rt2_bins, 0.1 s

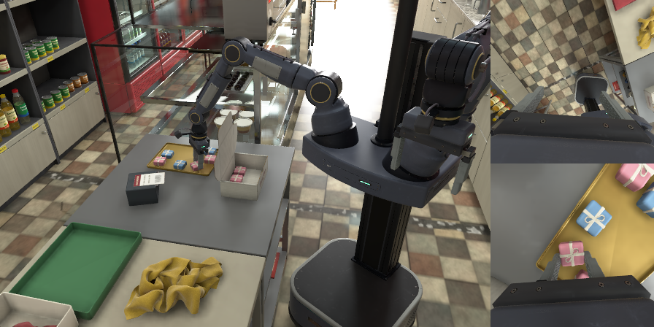R 299 -652 728, 11 -3 -99, -32 -95 0, 46. L 463 323 1209, 0 0 -100, 0 -100 0, 110. Base. Camera 1152 550 1661, -57 -61 -54, -71 70 -3

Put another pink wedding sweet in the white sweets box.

0 127 128 139 128 128 128 155 128 128 128 128 128 128 0 128 128 128
